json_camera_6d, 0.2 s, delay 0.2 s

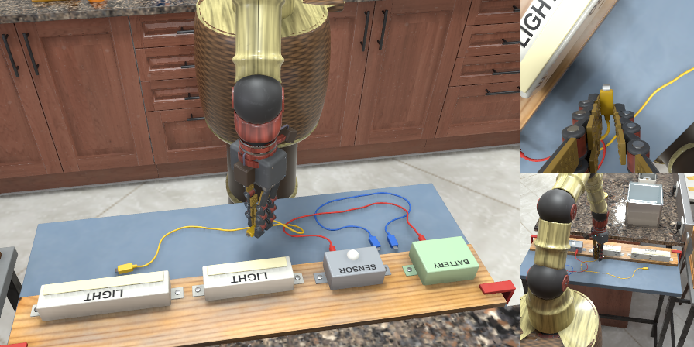R -4 92 976, 0 76 65, -76 -42 49, 13. Base. Camera 777, 0 -76 -65
{"arm": {"position": [-0.004, 0.092, 0.976], "rotation": [-0.646, 0.495, -0.581, -0.763, -0.420, 0.491], "gripper": 0.013}, "base": [0.000, 0.000, 0.000]}

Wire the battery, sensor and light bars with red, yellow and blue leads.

{"arm": {"position": [0.066, 0.086, 0.982], "rotation": [-0.372, 0.605, -0.703, -0.928, -0.236, 0.288], "gripper": 0.000}, "base": [0.000, 0.000, 0.000]}
